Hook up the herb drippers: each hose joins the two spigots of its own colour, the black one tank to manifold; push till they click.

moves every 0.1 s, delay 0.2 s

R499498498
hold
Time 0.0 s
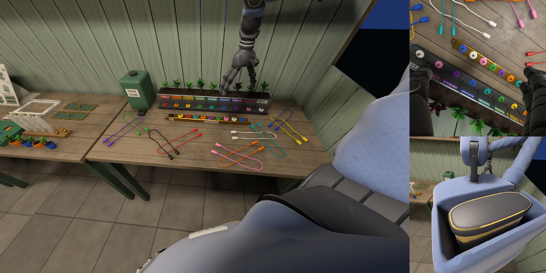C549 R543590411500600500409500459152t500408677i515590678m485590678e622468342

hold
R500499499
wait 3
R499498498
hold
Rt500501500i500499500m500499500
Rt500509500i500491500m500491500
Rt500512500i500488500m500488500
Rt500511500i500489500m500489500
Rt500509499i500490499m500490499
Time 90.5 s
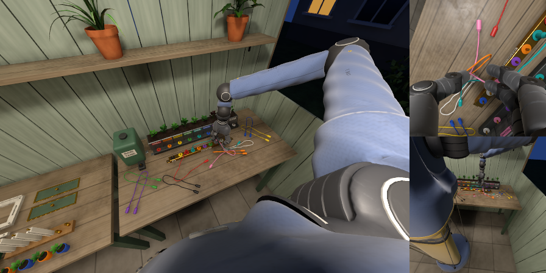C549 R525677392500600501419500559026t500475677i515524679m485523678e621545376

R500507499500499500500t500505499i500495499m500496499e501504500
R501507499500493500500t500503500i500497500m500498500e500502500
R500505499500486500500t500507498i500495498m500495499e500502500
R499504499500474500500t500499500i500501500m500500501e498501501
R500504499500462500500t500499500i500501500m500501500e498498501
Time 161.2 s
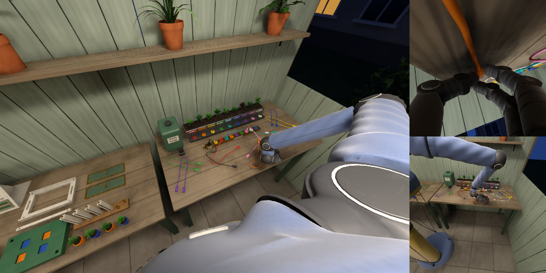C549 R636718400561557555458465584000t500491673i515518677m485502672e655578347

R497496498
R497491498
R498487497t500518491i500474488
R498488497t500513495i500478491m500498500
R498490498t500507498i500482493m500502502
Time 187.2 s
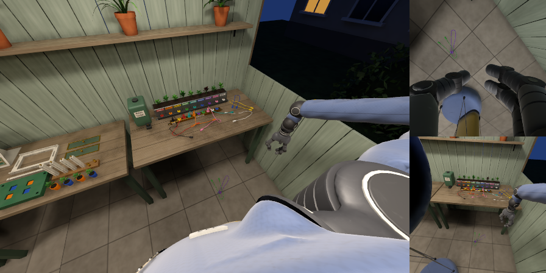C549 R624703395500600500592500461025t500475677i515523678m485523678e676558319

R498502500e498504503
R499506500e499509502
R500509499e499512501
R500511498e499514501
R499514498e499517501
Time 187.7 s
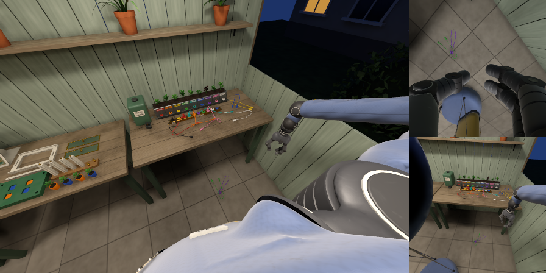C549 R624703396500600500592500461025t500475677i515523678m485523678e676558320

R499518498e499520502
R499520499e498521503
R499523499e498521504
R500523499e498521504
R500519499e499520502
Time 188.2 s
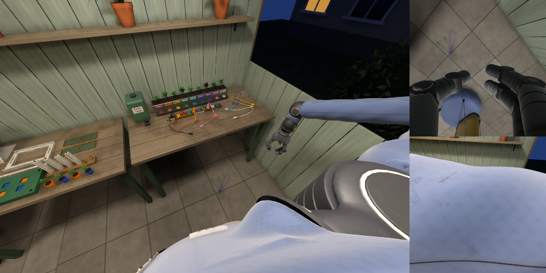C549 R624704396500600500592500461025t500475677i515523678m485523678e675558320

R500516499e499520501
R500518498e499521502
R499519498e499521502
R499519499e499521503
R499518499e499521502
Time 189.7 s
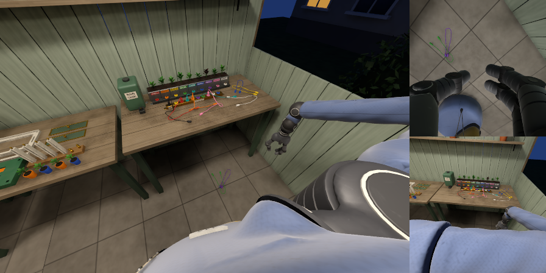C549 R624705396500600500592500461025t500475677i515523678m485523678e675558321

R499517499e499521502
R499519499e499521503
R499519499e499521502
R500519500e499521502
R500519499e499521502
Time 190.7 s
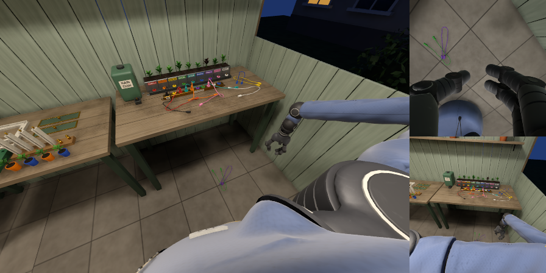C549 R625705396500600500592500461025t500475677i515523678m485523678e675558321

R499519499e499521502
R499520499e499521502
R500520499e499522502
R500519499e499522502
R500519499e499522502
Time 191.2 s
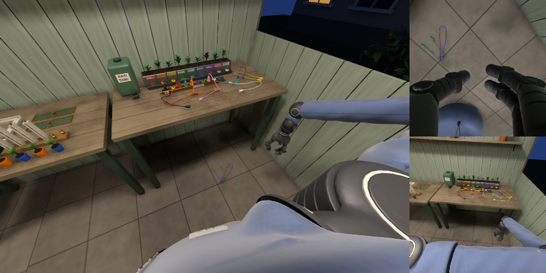C549 R625705396500600500592500461025t500475677i515523678m485523678e675558321

R500519499e499522502
R500519499e499521502
R499517499e499521502
R499515499e500521500
R500512499e500519499
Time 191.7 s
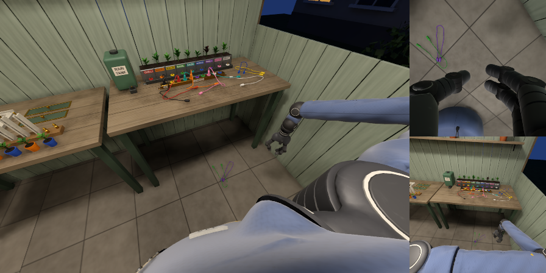C549 R625704396500600500592500461025t500475677i515523678m485523678e676558321

R500508499e500513501
R499505499e499507502
Re498504503
R499500500
hold
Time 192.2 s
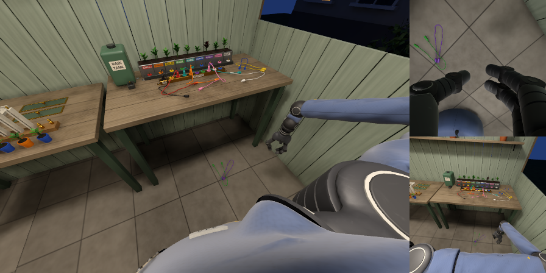C549 R625703396500600500592500461025t500475677i515523678m485523678e676558320

hold
hold
R500501499
R500506499e499508502
R499513499e499516502
R500520499e499521502
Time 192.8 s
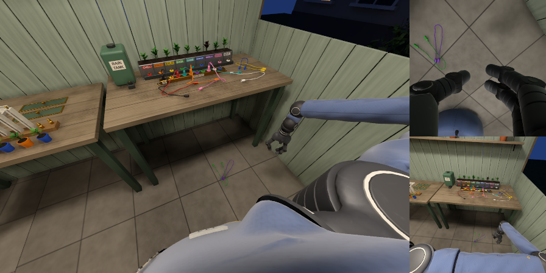C549 R625703396500600500592500461025t500475677i515523678m485523678e676558320

R500524499e498522504
R500523499e498522504
R500521499e498521503
R500518499e499521502
R500518499e499521502
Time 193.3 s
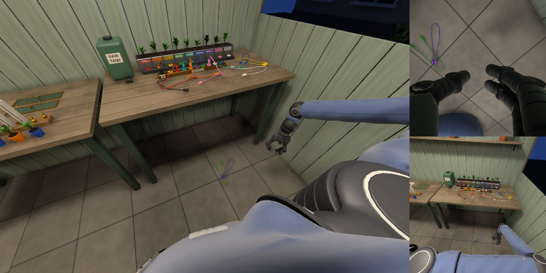C549 R625705396500600500592500461025t500475677i515523678m485523678e676558321

R500518499e499521502
R500519499e499521502
R499518499e499521502
R499514500e500520500
R500507500e500515499
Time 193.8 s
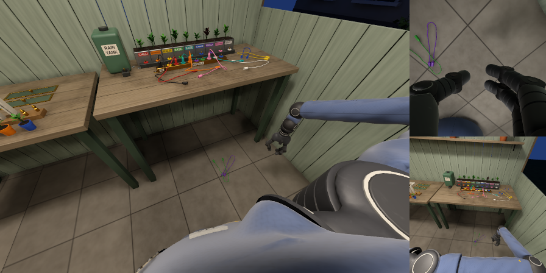C549 R625705396500600500592500461025t500475677i515523678m485523678e676558321

R500500499
hold
hold
hold
R499500500
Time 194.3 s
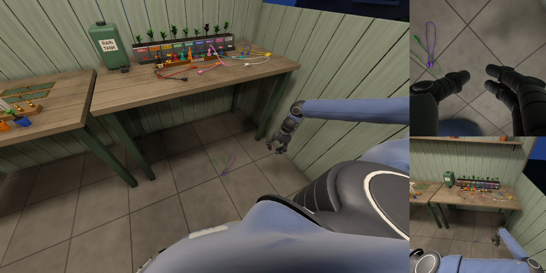C549 R625703396500600500592500461025t500475677i515523678m485523678e676558320

R495503502
R489508506501501500500
R480516511502506500500
R472523515504512501500
R467527517508524503500
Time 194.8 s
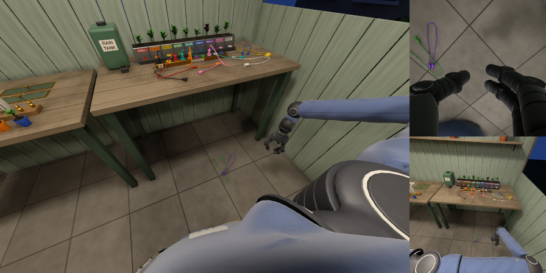C549 R620707399500600501590501457025t500475677i515523678m485523678e673559326

R465529517511535506500
R465529517513540509500
R464530517513542511500
R464530518513543514500e484515520
R464530518513542516500e482520520
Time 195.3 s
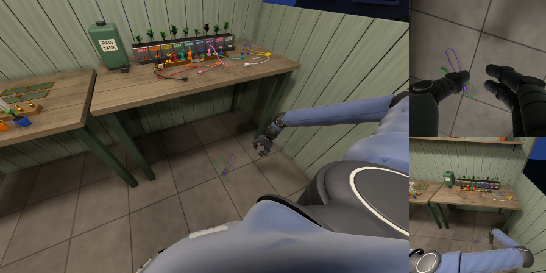C549 R601724409495598520546521414025t500475677i515523678m485523678e665565338

R465529518512541518500e482527517
R465530517511541520500e480531517
R465530518511540522500e478534517
R464531518511539525500e476540515
R466531517510537527500e475544512
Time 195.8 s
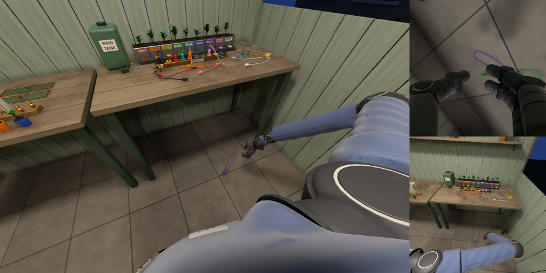C549 R580742420488588546462539416025t500475677i515523678m485523678e654579348

R465531517509535528500
R466533517508534530500
R467535517508533532500
R470537515508531533500
R472539514508528533500e461566491
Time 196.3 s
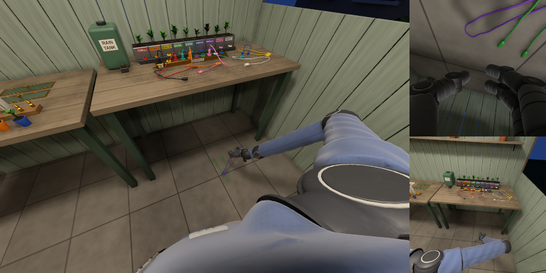C549 R561760431482572567406508466025t500475677i515523678m485523678e639606352

R475539512506521527500e459561490
R478536511504514519500e461553489
R482532510503508510500e464543491
R486527508502503504500e469532495
R491518506
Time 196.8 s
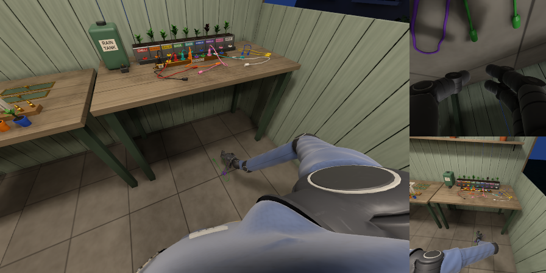C549 R548781438479558578405467499025t500475677i515523678m485523678e619635347

R494511503
R497504501
R499500500
hold
hold
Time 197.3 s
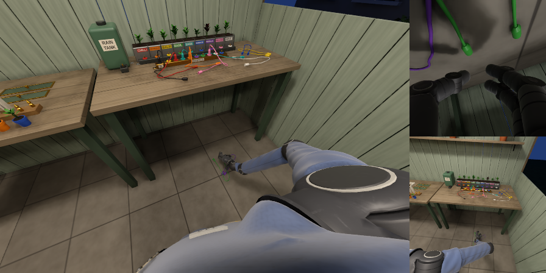C549 R545787440479558579406466499025t500475677i515523678m485523678e613641346

hold
hold
R501498501
hold
hold
R500498500
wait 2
R500500500
R501504500
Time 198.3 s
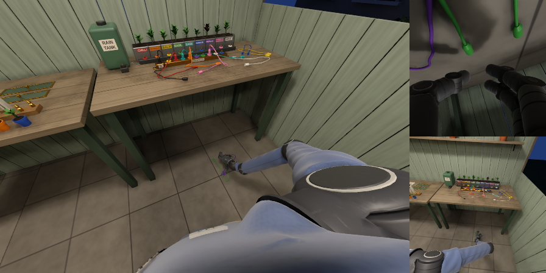C549 R546787440479558579406466499025t500475677i515523678m485523678e613641347

R502509499
R502513499500501500500
R502516500
R501517499
R501514499
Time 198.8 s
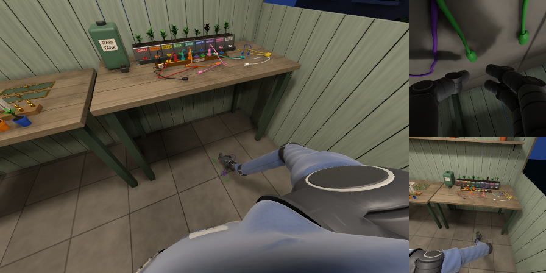C549 R546794440479558579406466500025t500475677i515523678m485523678e608646344

R500511500m500501500e484511496
R500507499t500505498i500497499m500497499e487508498
R500504499t500501500i500499500m500499500e492506498
Rt500506499i500495499m500495499
Rt500514495i500488496m500489496
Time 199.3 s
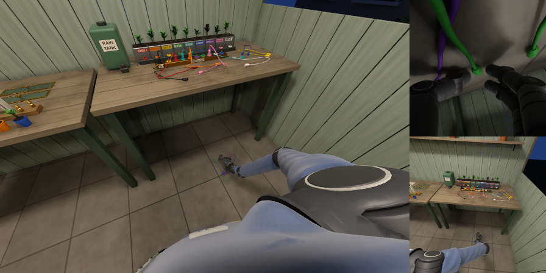C549 R547800441480557579406467500021t500479675i515521677m485522677e603651343

Rt500524489i500480492m500480492
Rt500524488i500480492m500480492
Rt500520491i500480493m500486495
R499500499t500518492i500479492
Ri500477491m500496499
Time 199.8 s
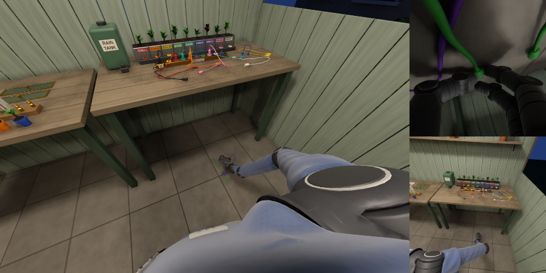C549 R547800440480557579406466500000t500490672i515517676m485502670e603651343

Rt500518492i500476491m500495499
Rt500518491i500475490
hold
Rt500520490i500474490m500494498
R498500499
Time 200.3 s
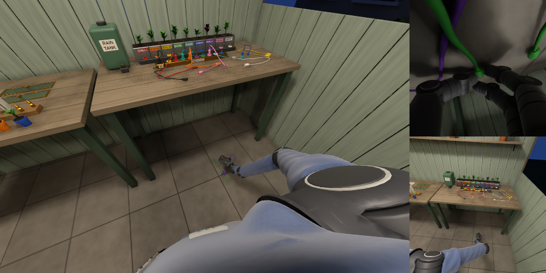C549 R547800440480558579406466500000t500490673i515517677m485502671e603651343

R499500498
hold
Rt500521490i500473488m500493497
R498501498
R498501497
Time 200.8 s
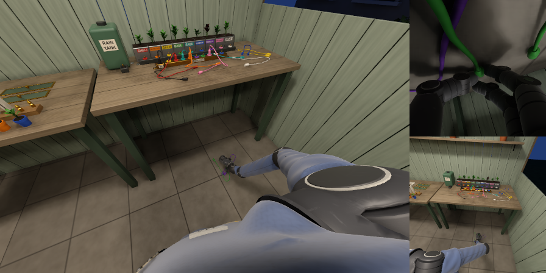C549 R547800440480558579406466500000t500490673i515517678m485501672e603651343

Rt500521489i500472488
R498499497
R498497497
R499493498i500471487m500492496
R500489499t500519490i500472487m500494497
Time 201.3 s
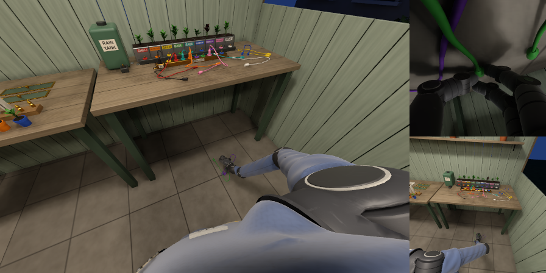C549 R547800439480558579406466500000t500490674i515518678m485501672e604650342

R500487500t500514494i500476490m500498499
R501489500t500509497i500480492m500502501
R500492500t500506498i500482493m500504502
hold
Ri500483494
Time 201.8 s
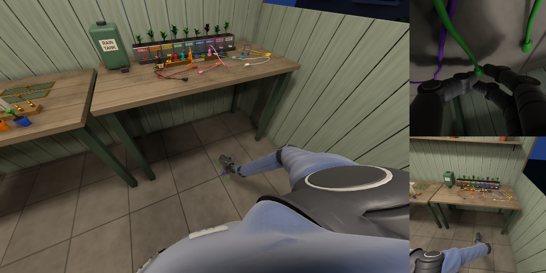C549 R547795439480558579406467500000t500489675i515517678m485503673e608647344

hold
hold
R499490498
R498481496
R498468494e520479507
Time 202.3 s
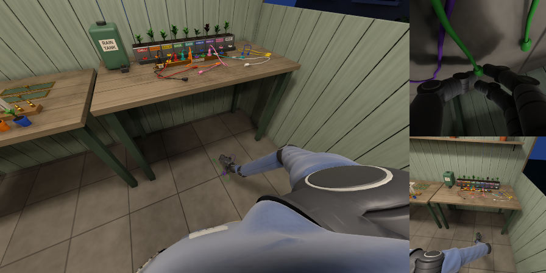C549 R547794438480558579406466500000t500488675i515516679m485505674e609646344

R495459490e526473509
R495450487t500510495i500483492m500499499e531469507
R493445485t500513494i500480492m500497499e532467505
R492443483t500516492i500478490m500494497e530467503
R490444482t500519491i500476489m500493497e527470501
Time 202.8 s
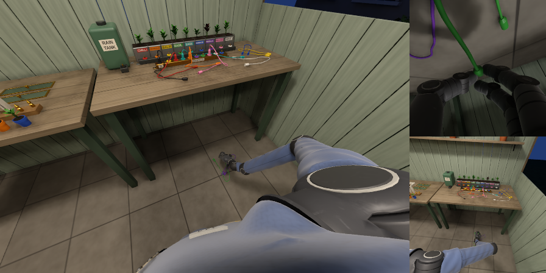C549 R544771433480558579406467501000t500488675i515516678m485504674e625629348

R490445480499500500500t500521489i500474487m500492496e526470500
R488446479497500500500t500523487i500471486m500491495e525469500
R487449478495500500500m500492496e523470499
R487450478493501500500t500523488i500470486m500492496e522470498
R487451478492501500500i500470485e521469498
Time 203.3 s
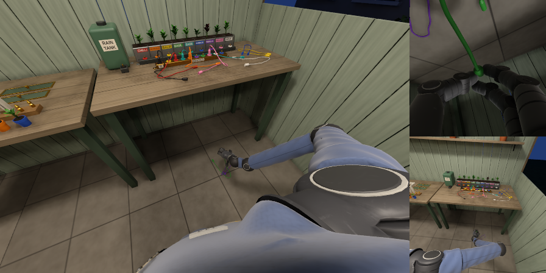C549 R538742421481562576406467503000t500490674i515517678m485500672e639612348

R486451478491501499500e519470498
R486453479490501499500e516472498
R487454479490501500500e512473500
R488456480491502499500
R489460481492502499500
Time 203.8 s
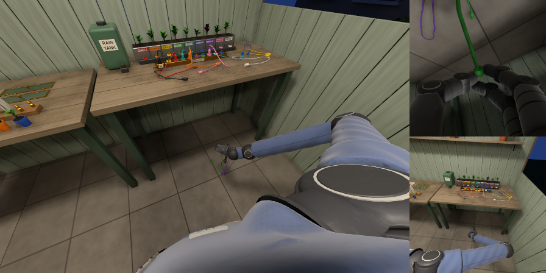C549 R531716409483573566406469510000t500490674i515517679m485500672e649596347

R490462483492501499500
R489462483491501499500
R489462483491502499500e486489518
R488460483491502498500e479489524
R488458482491502498500e476489525
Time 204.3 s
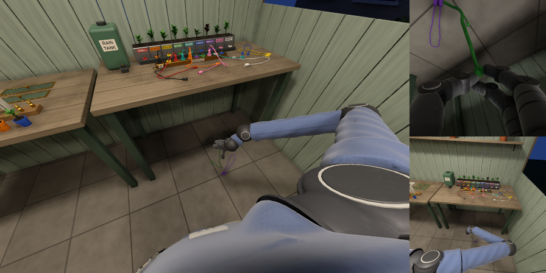C549 R526695399485582555406472516000t500490674i515517679m485500672e648588352

R487455481490502498500e472487527
R483453479489503497500e468486533
R483456482490503497500e466487530
R486467487493502497500t500522489i500469484m500492496e473485524
R488476490494502497500e478478522
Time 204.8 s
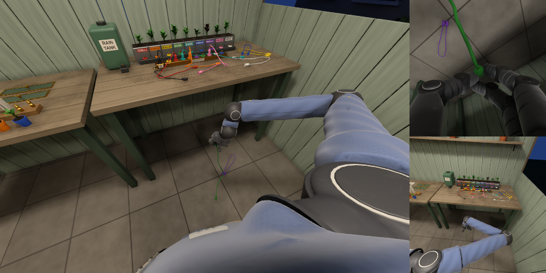C549 R518672387488590541405477523000t500490674i515517679m485500672e634581365

R488478491495502498500e478468521
R488478492495502498500e481465519
R487476491494501498500t500519490i500470485m500494497e480463517
R484474491494501498500t500522489i500468484m500492496e478462517
R482473491494502499500e477464514
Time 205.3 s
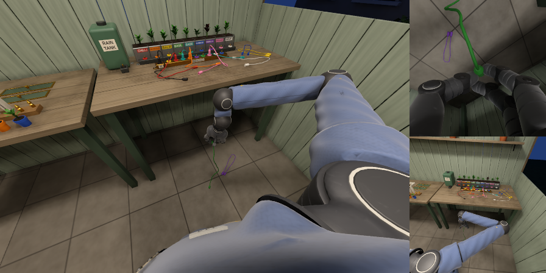C549 R512660382491594533405482527000t500490675i515517679m485500672e622564376

R480470490493502499500e475463513
R474464487492502498500e469460514
R468460486490502498500e464457514
R465456486489502498500e463458511
R465455486490502498500e464459508
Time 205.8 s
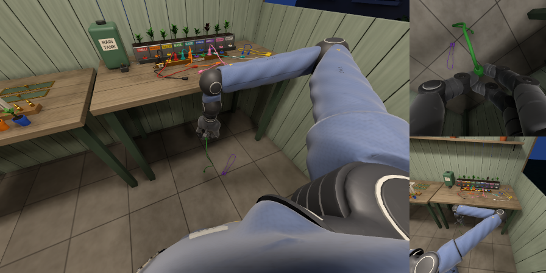C549 R500643375495598520406488532000t500490675i515517679m485500672e605541384

R465457484490502498500e466465506
R464454485490502498500e465463503
R463454485492502498500e465465502
R463455484494501499500e466468500
R466457484e470469498
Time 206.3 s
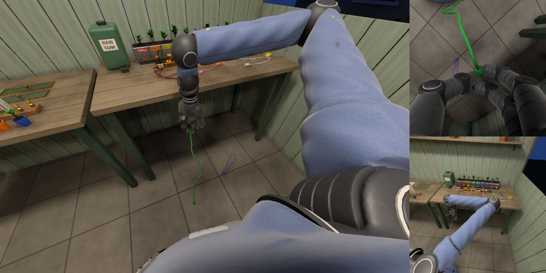C549 R481619367500600503407498537000t500490675i515517679m485500672e585519387

R469461486e472467495
R474467488499500500500e478460490
R480474490e484458486
R486482493e491469488
R491488496t500521489i500468483e495482492
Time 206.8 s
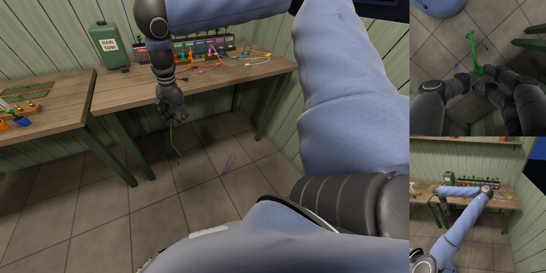C549 R466600360500600500407500537000t500490675i515517679m485500672e570498383

R496494498t500516493i500472486m500496498
Rt500510496i500476489m500500501
Rt500506498i500479491m500503502
hold
Rt500508497i500480491
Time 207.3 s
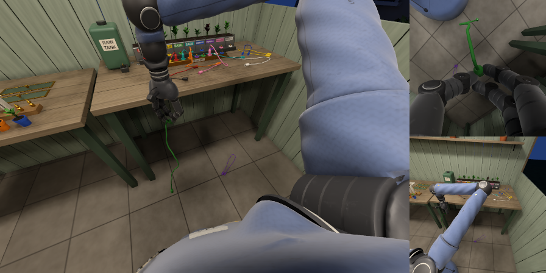C549 R464597359500600500407500537000t500488676i515516679m485501674e568492381

hold
R499499498
hold
R499499498
hold
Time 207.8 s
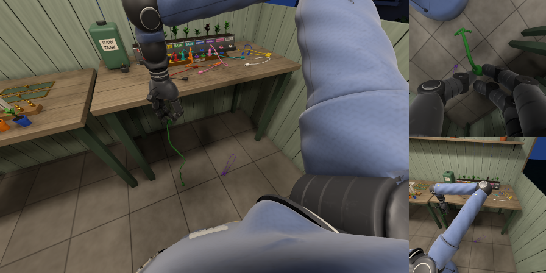C549 R464597359500600500407500537000t500487677i515515678m485503674e568492381

hold
hold
hold
hold
hold
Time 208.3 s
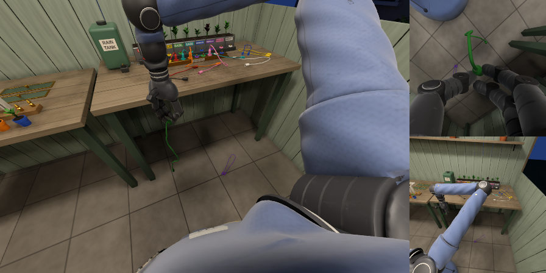C549 R464597359500600500407500537000t500487677i515515678m485503674e568492381

hold
hold
hold
hold
Rt500511495i500482492
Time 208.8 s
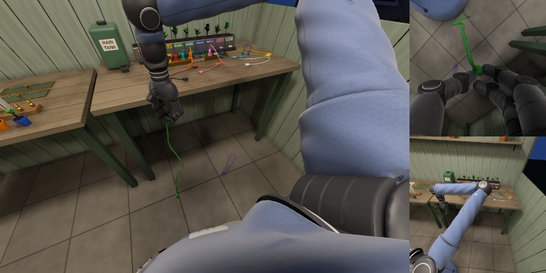C549 R464597359500600500407500537000t500487677i515515678m485503674e568492381

hold
hold
hold
hold
hold
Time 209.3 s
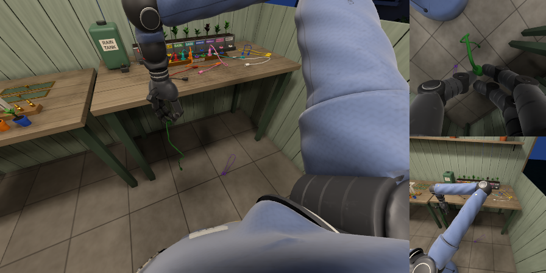C549 R464597359500600500407500537000t500487676i515515678m485503674e568492381

hold
hold
hold
hold
hold
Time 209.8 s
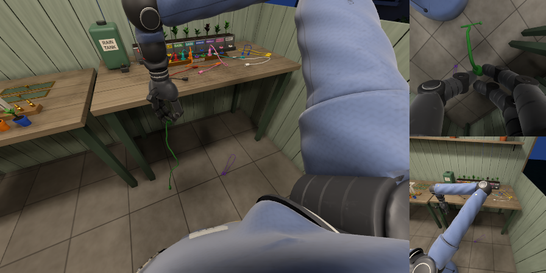C549 R464597359500600500407500537000t500487676i515515678m485503674e568492381

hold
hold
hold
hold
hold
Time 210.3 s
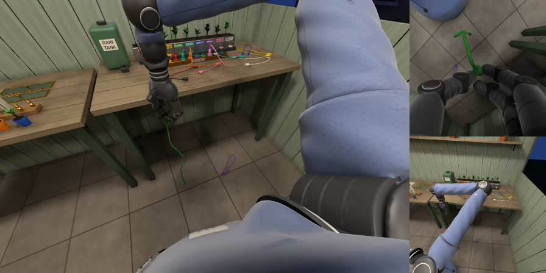C549 R464597359500600500407500537000t500487676i515515678m485503674e568492381

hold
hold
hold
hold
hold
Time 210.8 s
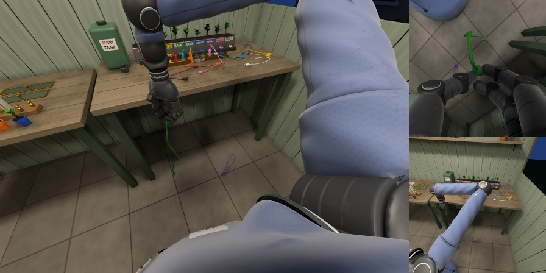C549 R464597359500600500407500537000t500487676i515515678m485503674e568492381

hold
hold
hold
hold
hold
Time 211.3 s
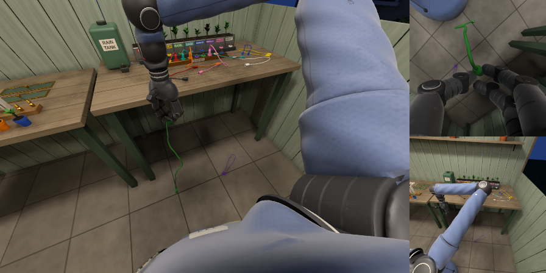C549 R464597359500600500407500537000t500487676i515515678m485503674e568492381

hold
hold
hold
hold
R499498499
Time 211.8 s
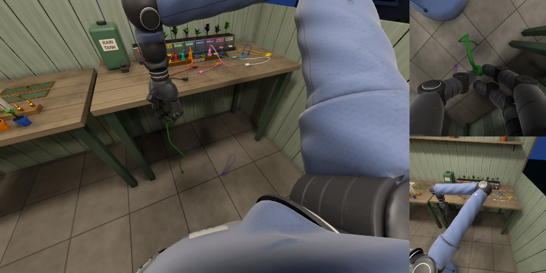C549 R464597359500600500407500537000t500487676i515515678m485503674e568492381

R499495499e502498501
R500492499e502495501
R500489499e502492501
R500487498e502489501
R499483499e501486501
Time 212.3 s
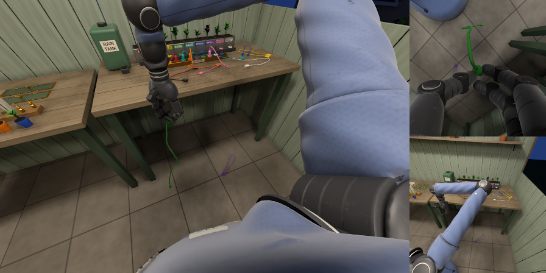C549 R464597359500600500407500537000t500487676i515515678m485503674e568492381

R499480499e501483501
R500477499e502481500
R500474498e503480500
R499474498e502480500
R499476499e502480500
